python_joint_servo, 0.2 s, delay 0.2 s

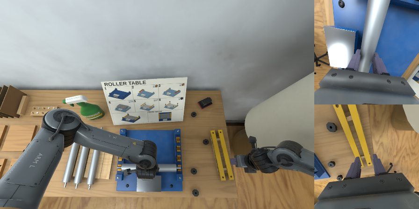R joints 49 80 -102 119 -44 -28 -63, 229 -390 118, 0 0 -100, 0 -100 0, 36. L joints 58 12 -119 106 -64 -40 93, 200 42 74, 0 0 -100, 100 -1 0, 37. Torso joints 658. Base. Head 0 69. Camera 216 0 915, 36 0 -93, 0 -100 0
right.servo_j([0.863, 1.402, -1.775, 2.078, -0.769, -0.494, -1.098])
right.gripper.move(0.036)
left.servo_j([1.010, 0.209, -2.068, 1.850, -1.119, -0.690, 1.616])
left.gripper.move(0.037)
torso.move(0.658)
base.move(0.000, 0.000, 0.000)
head.move(0.001, 1.198)

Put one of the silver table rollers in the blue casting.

right.servo_j([0.863, 1.401, -1.775, 2.077, -0.768, -0.494, -1.098])
left.servo_j([1.000, 0.208, -2.071, 1.838, -1.109, -0.695, 1.613])
left.gripper.move(0.026)
